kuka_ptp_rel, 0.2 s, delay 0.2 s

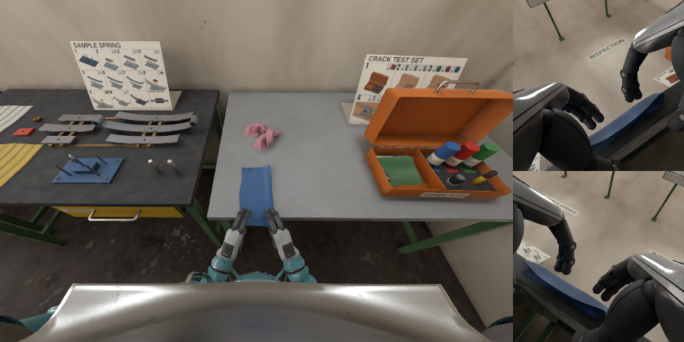R joints -2 22 -62 80 -129 -61 144, 336 -44 812, 85 36 -39, 37 11 92, 56, tips 15 11 124, 21 82 126, 4 82 125. L joints 8 24 -78 79 -115 -70 137, 335 36 810, 85 -35 -39, -38 10 -92, 56, tips 15 -11 124, 21 -82 125, 4 -83 125. Torso joints 352. Base. Head 0 54. Camera 126 0 1398, 58 0 -81, 0 -100 0

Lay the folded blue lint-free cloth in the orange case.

R: PTP_REL {A1 -0.26, A2 0.24, A3 0.11, A4 1.02, A5 0.21, A6 0.43, A7 -0.63}
R: GRIP(45.3)
R: SET_thumb({thumb_x 0.1, thumb_y 1.7, thumb_z 0.0})
R: SET_index({index_x 0.0, index_y -4.3, index_z 0.0})
R: SET_middle({middle_x 0.0, middle_y -5.1, middle_z 0.0})
L: PTP_REL {A1 -0.16, A2 0.43, A3 0.10, A4 1.20, A5 0.19, A6 0.33, A7 -0.71}
L: GRIP(45.7)
L: SET_thumb({thumb_x -0.8, thumb_y -2.5, thumb_z 0.0})
L: SET_index({index_x 0.0, index_y 4.1, index_z 0.0})
L: SET_middle({middle_x 0.0, middle_y 5.6, middle_z 0.0})
